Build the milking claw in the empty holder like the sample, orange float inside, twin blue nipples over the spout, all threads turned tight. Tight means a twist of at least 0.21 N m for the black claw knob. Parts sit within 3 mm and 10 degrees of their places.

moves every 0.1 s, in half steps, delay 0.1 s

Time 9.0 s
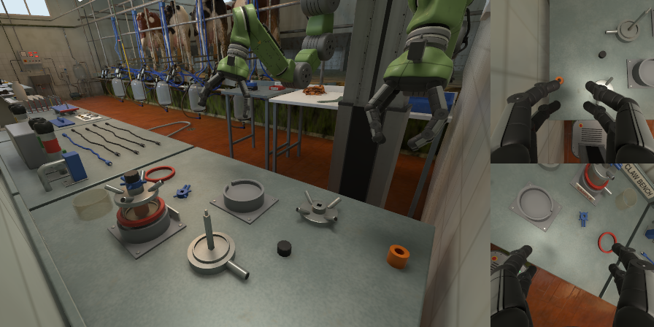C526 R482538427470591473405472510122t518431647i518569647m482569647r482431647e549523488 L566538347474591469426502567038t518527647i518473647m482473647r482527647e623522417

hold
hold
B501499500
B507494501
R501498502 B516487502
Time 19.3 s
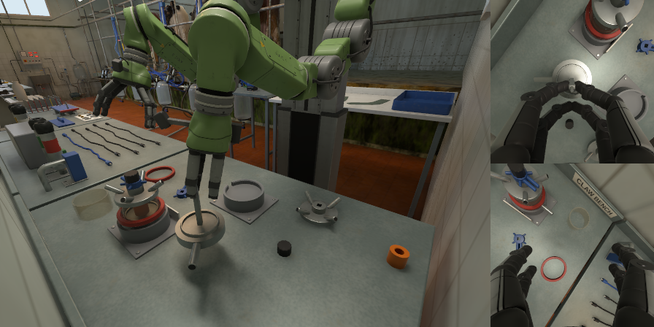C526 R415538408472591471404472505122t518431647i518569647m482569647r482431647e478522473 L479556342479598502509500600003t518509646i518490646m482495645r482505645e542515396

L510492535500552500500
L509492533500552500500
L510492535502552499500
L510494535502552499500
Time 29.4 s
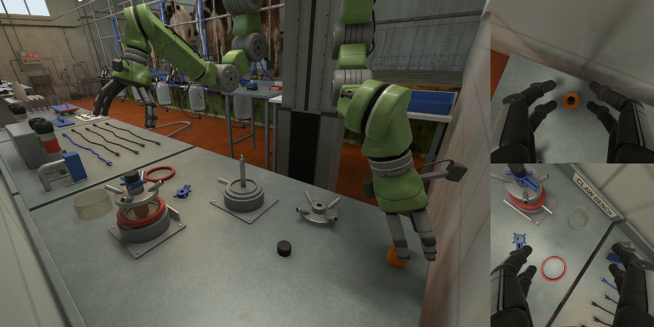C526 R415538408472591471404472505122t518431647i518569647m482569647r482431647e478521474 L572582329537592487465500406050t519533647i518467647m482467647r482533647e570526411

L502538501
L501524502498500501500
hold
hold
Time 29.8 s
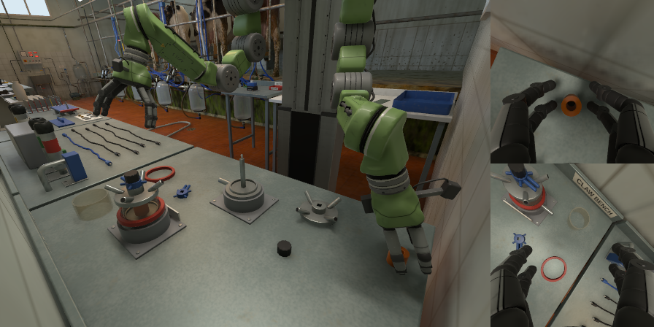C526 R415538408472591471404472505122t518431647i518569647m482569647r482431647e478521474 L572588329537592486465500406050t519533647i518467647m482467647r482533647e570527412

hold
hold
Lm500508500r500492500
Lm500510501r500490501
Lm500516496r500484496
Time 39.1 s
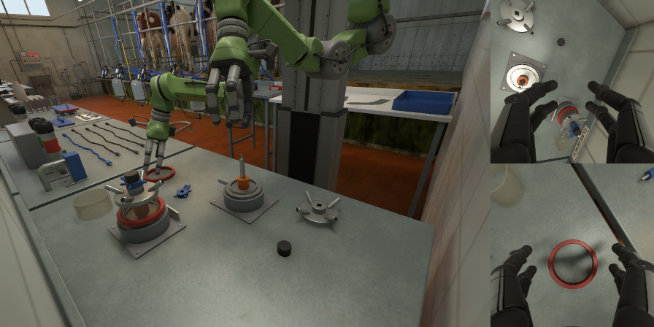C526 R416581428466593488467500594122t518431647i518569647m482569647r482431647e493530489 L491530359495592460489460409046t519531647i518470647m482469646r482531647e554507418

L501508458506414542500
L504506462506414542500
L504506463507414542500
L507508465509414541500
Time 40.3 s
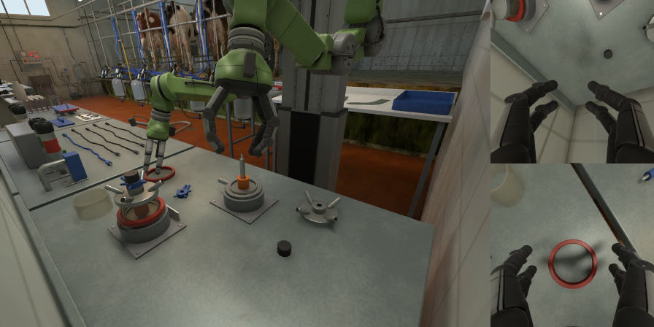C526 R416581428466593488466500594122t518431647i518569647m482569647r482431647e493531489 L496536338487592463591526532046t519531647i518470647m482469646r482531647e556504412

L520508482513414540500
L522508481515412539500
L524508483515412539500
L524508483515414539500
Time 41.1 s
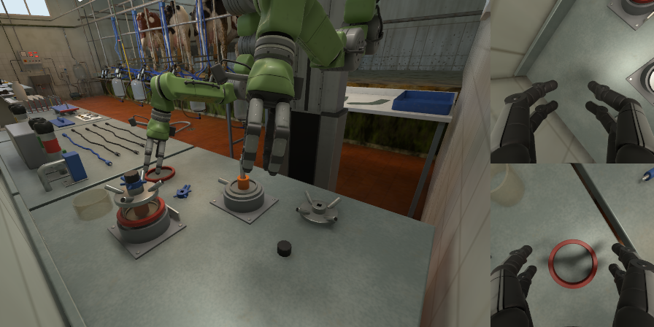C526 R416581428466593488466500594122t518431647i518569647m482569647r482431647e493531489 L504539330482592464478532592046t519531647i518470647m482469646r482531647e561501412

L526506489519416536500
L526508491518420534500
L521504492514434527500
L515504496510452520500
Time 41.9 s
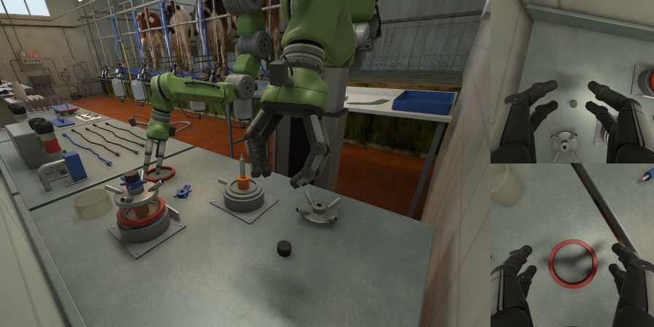C526 R416581428466593488466500594122t518431647i518569647m482569647r482431647e493531489 L511542327479591465414500552046t519531647i518470647m482469646r482531647e564500413

R501516502499500502500
R501534502
R501544504
R501536502 L501498502
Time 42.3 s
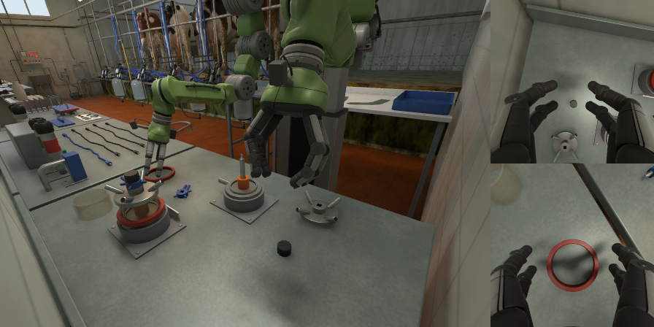C526 R416585427465593488466500594122t518431647i518569647m482569647r482431647e493532489 L511542327479591465415500552046t519531647i518470647m482469646r482531647e564500413

R502522501
R502508501
hold
hold
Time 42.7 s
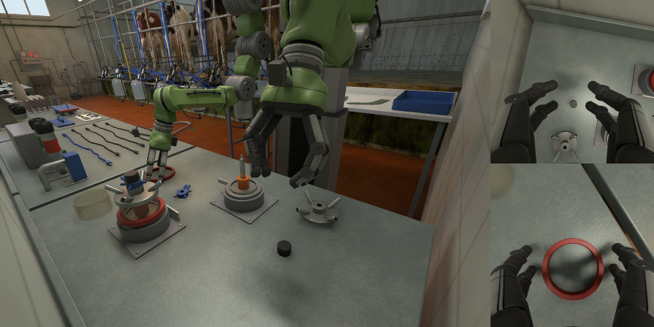C526 R416590428465593488466500594122t518431647i518569647m482569647r482431647e494533489 L511542327479591465415500552046t519531647i518470647m482469646r482531647e564500413

Rm500495500r500505500
Rm500484503r500516503
Rm500482503r500518503
Rm500482502r500518502
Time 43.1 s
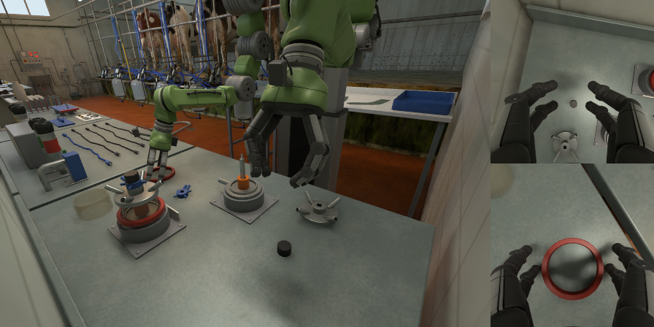C526 R416590428465593488466500594122t518431647i518569647m482559648r482441648e494533489 L511542327479591465415500552046t519531647i518470647m482469646r482531647e564500413

Rm500482502r500518502
hold
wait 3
R507478494500498500500
R517456485500494500500
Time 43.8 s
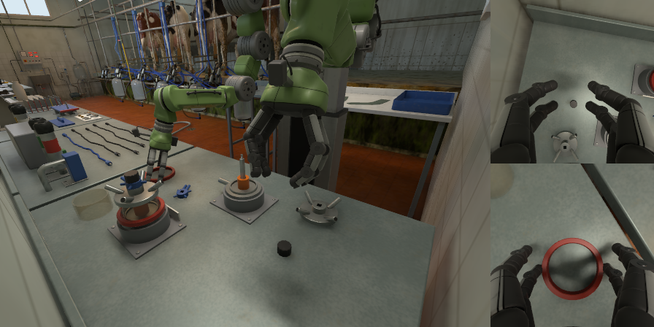C526 R417588427465593488466500594122t518431647i518569647m482558649r482442649e494532489 L511542327479591465415500552046t519531647i518470647m482469646r482531647e564500413

R534442467498486501500
R553438452498478501500
R562440441500472500500
R567444435500470500500
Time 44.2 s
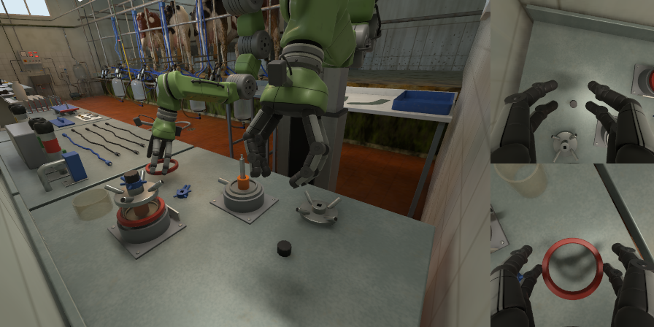C526 R426576418467593482453500588122t518431647i518569647m482558649r482442649e495530489 L511542327479591465415500552046t519531647i518470647m482469646r482531647e564500413

R570450432499468498500
R572452432499468498500
R575454435499468498500
R579452440499466498500
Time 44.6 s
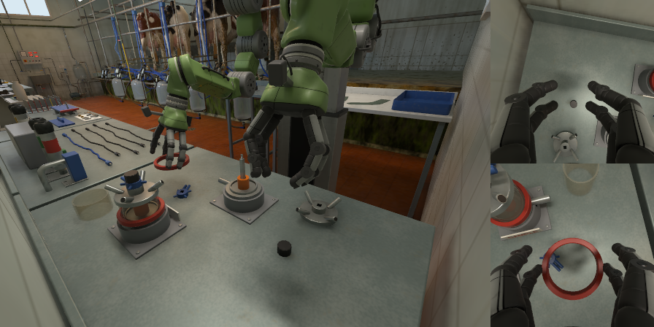C526 R441566404472593475434500575122t518431647i518569647m482558649r482442649e494528485 L511542327479591465415500552046t519531647i518470647m482469646r482531647e564500413

R580452446499466498500
R583450450500466500500
R587450455500466500500e504490476
R589452461499468498500e506490476
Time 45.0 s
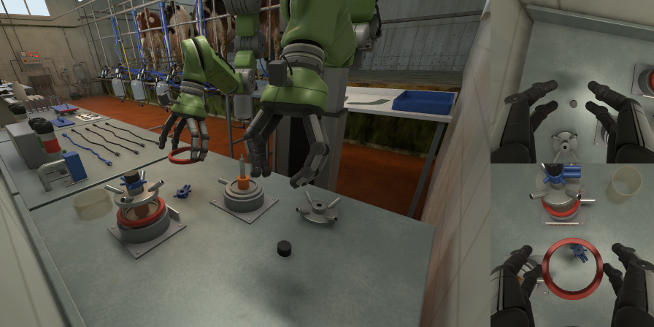C526 R459556393478593469418499557122t518431647i518569647m482558649r482442649e495525481 L511542327479591465415500552046t519531647i518470647m482469646r482531647e564500413

R590452464499468498500e506490476
R593456468499466498500
R596474471499466498500
R596496473499466498500
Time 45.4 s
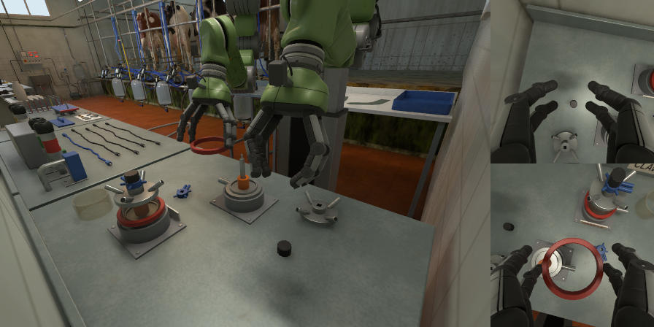C526 R481548385487593465406500533122t518431647i518569647m482558649r482442649e497523477 L511542327479591465415500552046t519531647i518470647m482469646r482531647e564500413

R583534477500470500500
R564568482500478500500
R539592491499486498500
R520598497499492498500
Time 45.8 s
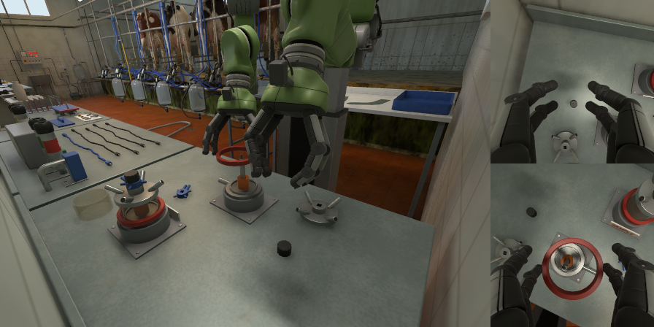C526 R493560381492593464402499520122t518431647i518569647m482558649r482442649e500526477 L511542327479591465415500552046t519531647i518470647m482469646r482531647e564500413

R506586500
R501562502
R499532504
hold
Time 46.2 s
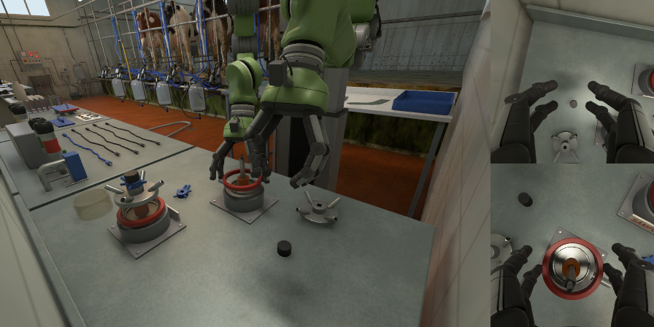C526 R494573381493593464402500518122t518431647i518569647m482558649r482442649e500529480 L511542327479591465415500552046t519531647i518470647m482469646r482531647e564500413

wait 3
R499500502
hold
R499498502
hold
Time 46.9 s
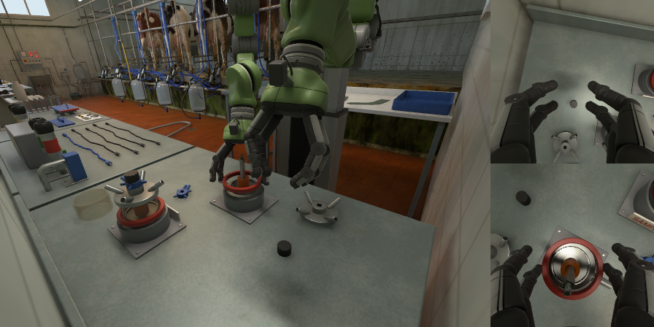C526 R494574381493593463402500518122t518431647i518569647m482558649r482442649e500529480 L511542327479591465415500552046t519531647i518470647m482469646r482531647e564500413

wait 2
R502500501
R504500501501500498500
R506502500501500496500
R504504501
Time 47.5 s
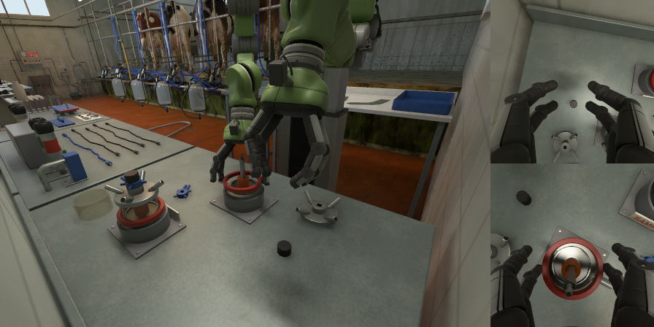C526 R495574381495593464402501518122t518431647i518569647m482558649r482442649e500529479 L511542327479591465415500552046t519531647i518470647m482469646r482531647e564500413

R501508502
R501508502
R501508502
R501508502
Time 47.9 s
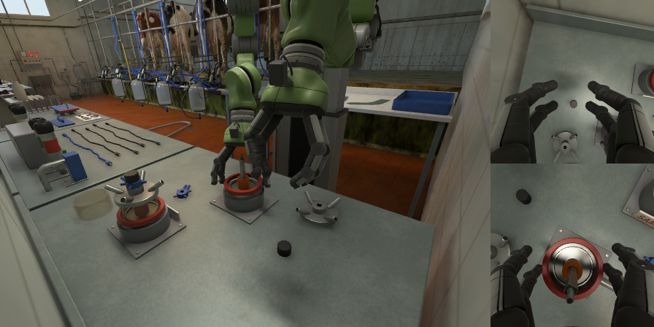C526 R495576380495593464402502518122t518431647i518569647m482558649r482442649e500529480 L511542327479591465415500552046t519531647i518470647m482469646r482531647e564500413

R501508502
R501508504
R501506504
hold
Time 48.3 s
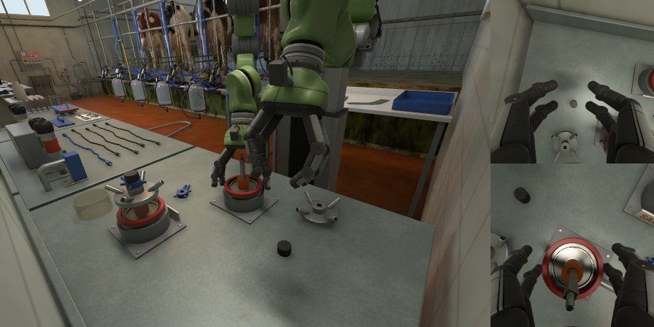C526 R495577380495593464402501518122t518431647i518569647m482558649r482442649e500530480 L511542327479591465415500552046t519531647i518470647m482469646r482531647e564500413

hold
Rm500505500r500495500
Rm500504501r500496501
hold
Rm500506499r500494499
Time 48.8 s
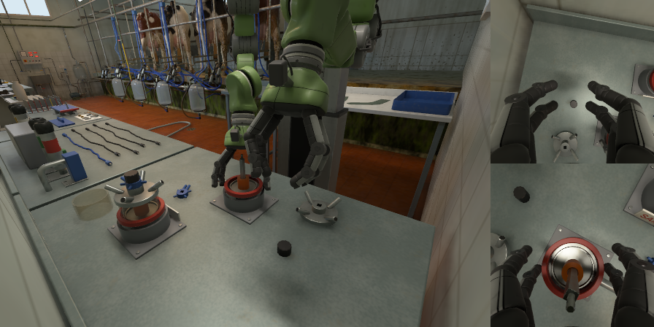C526 R495578381495593464402501518122t518431647i518569647m482562649r482438649e500530480 L511542327479591465415500552046t519531647i518470647m482469646r482531647e564500413

Rm500507498r500493498
hold
hold
Rm500501499r500498499
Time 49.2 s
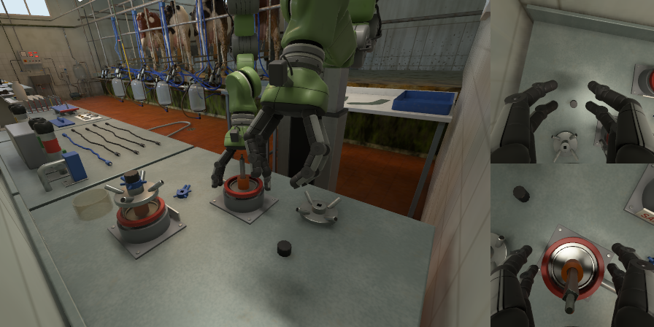C526 R495578381495593464402502518122t518431647i518569647m482568647r482431647e500530480 L511542327479591465415500552046t519531647i518470647m482469646r482531647e564500413

Rr500499499
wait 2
R500482516t500506500i500495500m500496500r500504500
R501462535r500509500
R492446554500504500500i500495500m500496500r500504500
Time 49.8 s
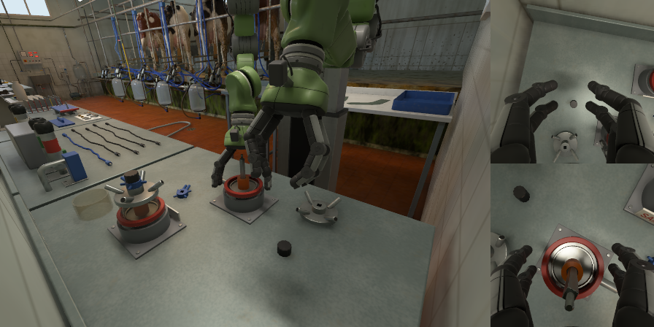C526 R495575382495593464402502518116t518434647i518566647m482566647r482434647e500529483 L511542326479591465415500552046t519531647i518470647m482469646r482531647e564500413

R478440569501506502500t500502500i500495500m500496500r500504500e499498550
R457448575501510502500t500502500i500496500r500503500e500498552
R438464574501514502500t500502500m500497500e502500551
R419482566501516502500t500503500
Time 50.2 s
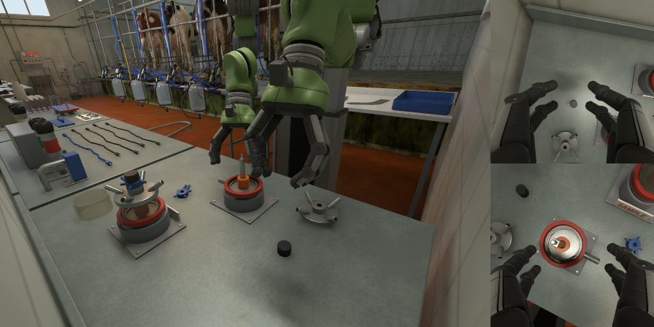C526 R488565396492593464403501524106t518438647i518560647m482562647r482440647e500529494 L511542327479591465415500552046t519531647i518470647m482469646r482531647e564500413

R410496558499518502500t500505501i500490501m500491501r500509501
R402504544499520502500t500501500i500499500m500499500r500500499
R399508532499520502500t500504501i500493501m500494501r500506501
R397508517499518504500t500499499i500504499m500503499r500496499
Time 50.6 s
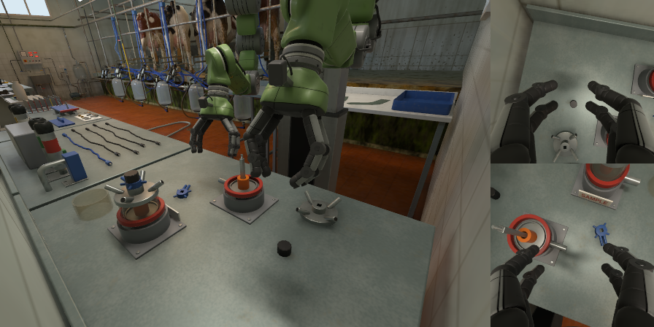C526 R467564407486592464407501537098t518442647i518556647m482557648r482444647e501529499 L511542327479591465415500552046t519531647i518470647m482469646r482531647e564500413

R395508503497516505500
R395508488497516505500
R396506477497516503500t500499500
R397506467499514502500i500501500
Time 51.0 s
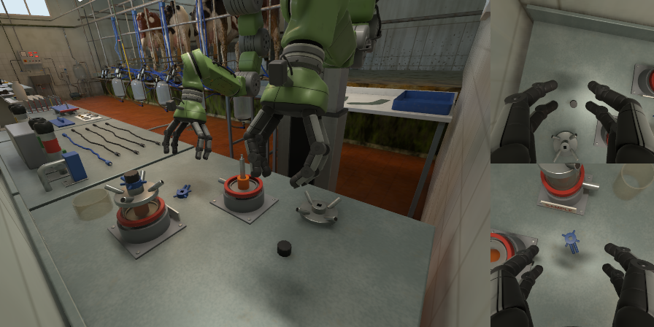C526 R445566405481592465412500548102t518441646i518559646m482559647r482441646e497530490 L511542327479591465415500552046t519531647i518470647m482469646r482531647e564500413

R399506460497512503500
R402504455497512505500
R404504454497510505500
R405502450497510503500
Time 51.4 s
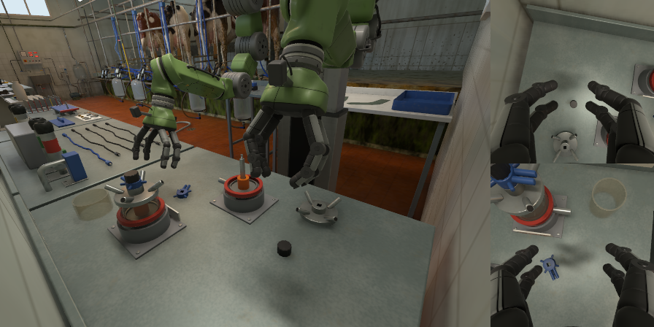C526 R427567397477591465416499554103t518440647i518559646m482559647r482441646e485527477 L511542327479591465415500552046t519531647i518470647m482469646r482531647e564500413

R405504450497510503500
R405504450497512503500
R407506451497512503500
R407510451495510504500
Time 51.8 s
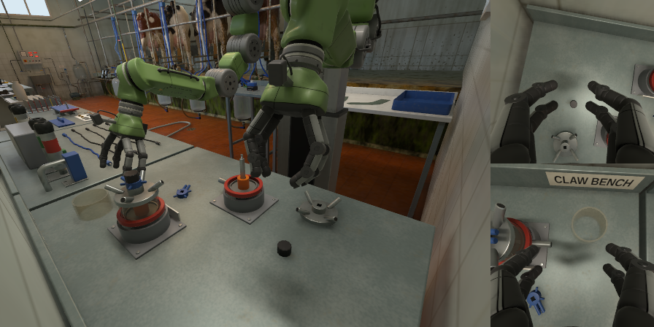C526 R407569387474590466420500560103t518441647i518559646m482559647r482441646e472521465 L511542327479591465415500552046t519531647i518470647m482469646r482531647e564500413

R414516453495508504500
R434520465497508503500
R459522478
R481514493
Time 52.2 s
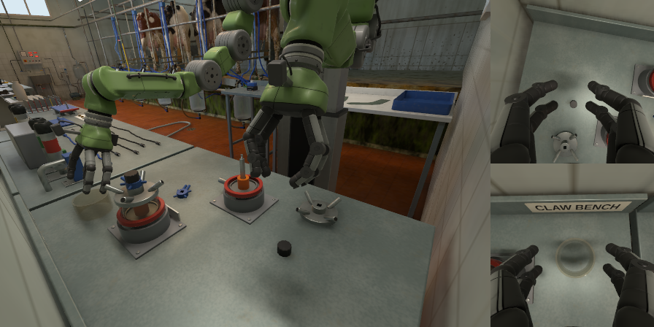C526 R391573378471589466424500565103t518441647i518559646m482559647r482441646e462514456 L511542327479591465415500552046t519531647i518470647m482469646r482531647e564500413

R496504499
hold
hold
hold
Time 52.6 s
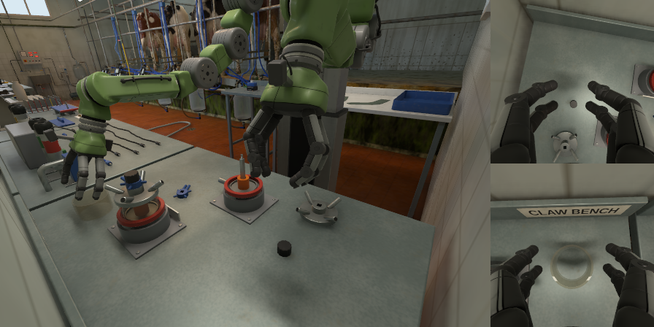C526 R389574377470589465424500565103t518441647i518559646m482559647r482441646e461514455 L511542327479591465415500552046t519531647i518470647m482469646r482531647e564500413

hold
hold
R502498499
hold
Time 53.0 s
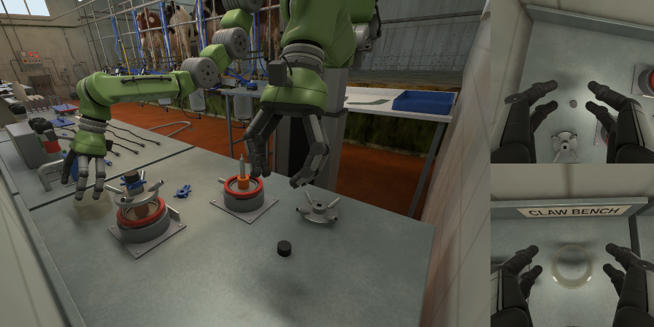C526 R389574377470589465424500565103t518441647i518559646m482559647r482441646e461514455 L511542327479591465415500552046t519531647i518470647m482469646r482531647e564500413

R502498501
hold
hold
R501518502498502501500
R501538502
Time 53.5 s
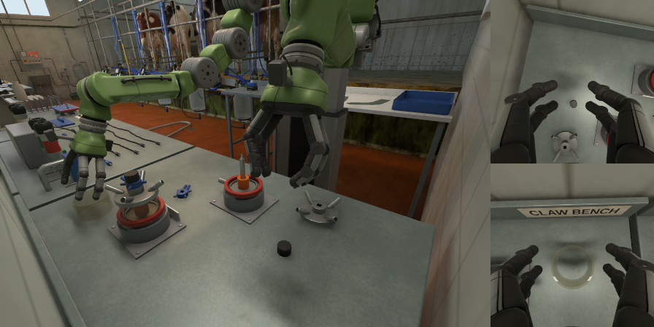C526 R389574377470589465424500565103t518441647i518559646m482559647r482441646e461514455 L511542327479591465415500552046t519531647i518470647m482469646r482531647e564500413

R502548501
R502540501
R502526501
hold
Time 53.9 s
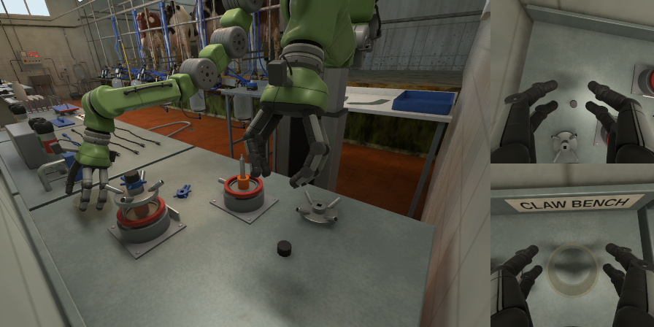C526 R389584377470589465424500565103t518441647i518559646m482559647r482441646e461515455 L511542327479591465415500552046t519531647i518470647m482469646r482531647e564500413

hold
hold
hold
hold
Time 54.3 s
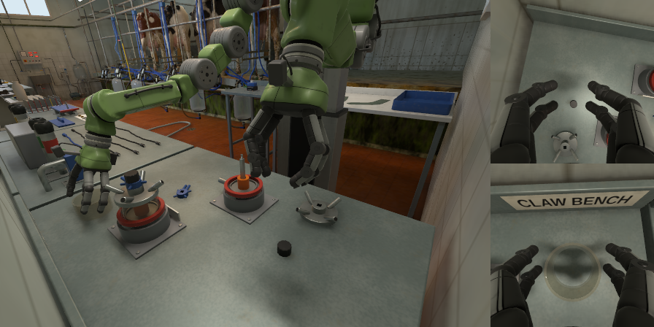C526 R389584377470589465424500565103t518441647i518559646m482559647r482441646e461515455 L511542327479591465415500552046t519531647i518470647m482469646r482531647e564500413

hold
R503498503
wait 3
R501498502m500492500r500510500
Rm500483501r500517501
